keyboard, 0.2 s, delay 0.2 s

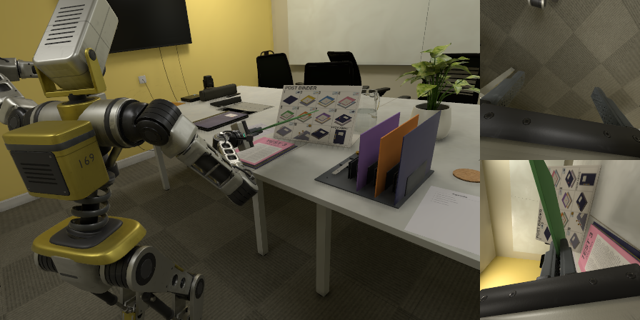R 41 379 1144, 73 6 68, 24 91 -33, 4. L -615 273 1128, 0 100 0, -95 0 31, 110. Base. Camera 548, -4 40 91, 99 10 0

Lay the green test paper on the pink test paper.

R> a31 f17 w31 i5 j5 x4
